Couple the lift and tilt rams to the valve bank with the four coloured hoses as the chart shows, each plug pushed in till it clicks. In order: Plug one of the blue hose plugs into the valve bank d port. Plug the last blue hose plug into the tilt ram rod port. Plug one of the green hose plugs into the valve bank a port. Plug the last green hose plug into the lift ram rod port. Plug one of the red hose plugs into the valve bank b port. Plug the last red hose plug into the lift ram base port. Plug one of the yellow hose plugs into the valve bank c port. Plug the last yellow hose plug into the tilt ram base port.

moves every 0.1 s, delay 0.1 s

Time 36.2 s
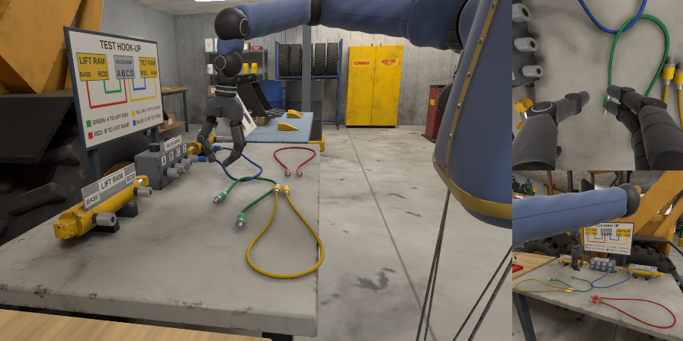C516 R472559500490599502595510471027t500475677i515525679m485524678e547446576

R503518475498503495500e479510484
R503514486
hold
hold
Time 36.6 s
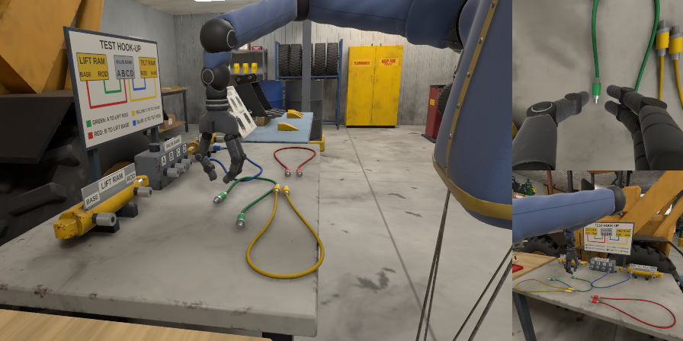C516 R473568488500600500593500464027t500475677i515525679m485524678e536445567

hold
R500499498
hold
hold
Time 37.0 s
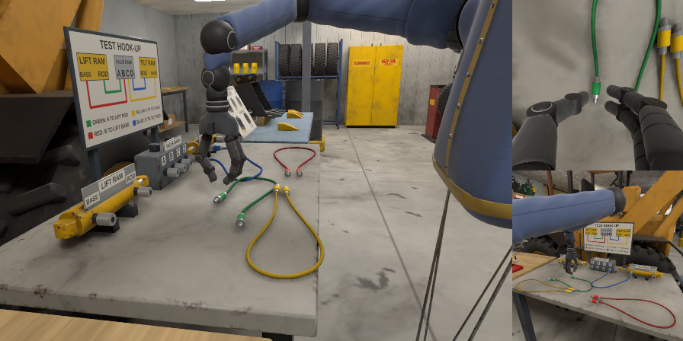C516 R473568488500600500594500465027t500475677i515525679m485524678e536446567

R501503499501500499500t500499500m500501500
R500509499
R499515499
R498519500
